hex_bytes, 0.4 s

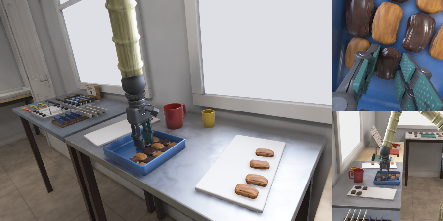R -132 361 736, 0 100 1, -68 1 -73, 35. Base. Camera 391, -4 32 95, 99 12 0

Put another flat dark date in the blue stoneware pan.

7FB78D7D59637EE7FCB3C800800800
